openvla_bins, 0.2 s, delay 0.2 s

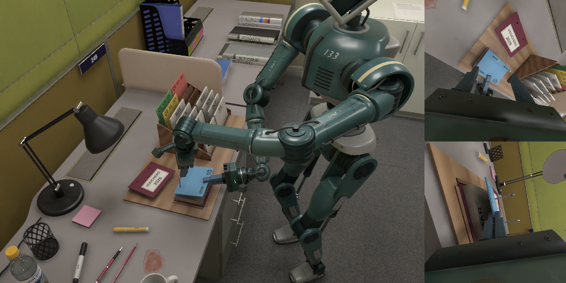R -22 148 1308, -99 15 8, -17 -76 -63, 2. L -103 72 1146, -15 50 86, -22 -86 46, 70. Base. Camera 1047, -2 -74 -67

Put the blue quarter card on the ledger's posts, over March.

128 129 129 128 128 128 30 128 128 128 128 128 128 162 128 128 128
